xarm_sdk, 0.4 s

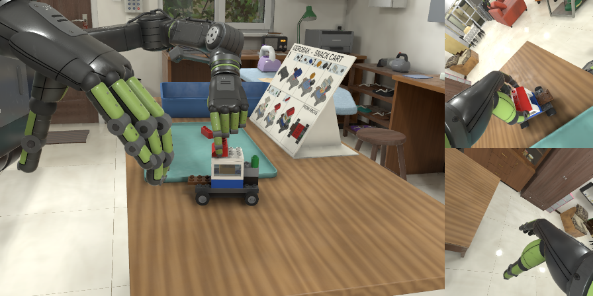R 401 -423 1047, 1 0 -100, 100 0 1, 96, tips 15 -12 123, 21 106 124, 4 106 125, -13 107 122, -28 104 102. L 489 58 915, 1 0 -100, -8 100 0, 37, tips 14 -12 124, 15 -83 125, 6 -45 63, -10 -43 56, -22 -42 51. Base. Camera 528 -783 1180, -4 95 -31, 100 4 2
right.set_servo_cartesian([400.8, -422.9, 1046.6, 179.4, 0.1, 90.1])
right.set_gripper_position(850)
right.move_thumb(15.0, -12.0, 123.1)
right.move_index(21.1, 105.6, 124.2)
right.move_middle(4.0, 106.3, 125.3)
right.move_ring(-12.5, 106.7, 121.6)
right.move_little(-28.1, 104.4, 102.2)
left.set_servo_cartesian([489.2, 57.6, 915.2, -179.8, 0.7, -175.2])
left.set_gripper_position(331)
left.move_thumb(14.4, -11.5, 124.2)
left.move_index(15.3, -83.1, 125.2)
left.move_middle(6.2, -44.7, 63.2)
left.move_ring(-10.3, -42.9, 56.4)
left.move_little(-21.9, -41.7, 51.3)
base.move(0.0, 0.0, 0.0)

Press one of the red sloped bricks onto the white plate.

right.set_servo_cartesian([401.0, -423.2, 1046.3, 179.5, 0.1, 90.1])
right.move_thumb(14.9, -12.0, 123.1)
left.set_servo_cartesian([488.0, 57.1, 903.4, -182.7, 0.4, -174.9])
left.set_gripper_position(199)
left.move_thumb(19.0, -53.4, 112.7)
left.move_index(19.5, -41.3, 113.8)
left.move_ring(-10.4, -43.1, 56.6)
left.move_little(-21.2, -41.7, 50.6)
